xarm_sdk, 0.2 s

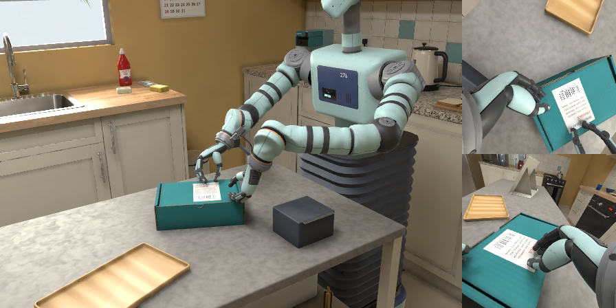R 638 23 92, 26 48 -84, 88 -47 0, 17, tips 13 24 105, 18 54 105, 4 54 105. L 639 142 102, 11 -86 -49, -26 -50 82, 14, tips 13 -26 105, 17 -53 105, 4 -53 105. Base. Camera 1227 1062 605, -51 -79 -34, -84 55 -3
right.set_servo_cartesian([638.4, 23.1, 91.9, 179.9, -33.3, 61.9])
right.set_gripper_position(184)
right.move_thumb(12.8, 24.0, 104.5)
right.move_index(17.5, 53.9, 105.0)
right.move_middle(4.0, 54.2, 104.9)
left.set_servo_cartesian([638.9, 142.2, 102.0, 120.8, -16.5, -2.4])
left.set_gripper_position(144)
left.move_thumb(13.0, -26.4, 104.6)
left.move_index(17.5, -52.9, 105.0)
left.move_middle(3.5, -52.5, 105.3)
base.move(0.0, 0.0, 0.0)

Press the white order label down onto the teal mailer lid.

right.set_servo_cartesian([638.6, 21.6, 92.7, 180.2, -33.1, 61.7])
right.set_gripper_position(192)
right.move_thumb(12.8, 24.5, 104.0)
right.move_index(17.5, 54.0, 105.0)
right.move_middle(3.7, 55.6, 105.7)
left.set_servo_cartesian([638.6, 143.6, 99.8, 120.5, -16.2, -2.2])
left.set_gripper_position(218)
left.move_thumb(12.9, -25.8, 104.6)
left.move_index(17.5, -53.6, 105.0)
left.move_middle(2.3, -66.1, 107.8)
base.move(0.0, -0.1, 0.0)
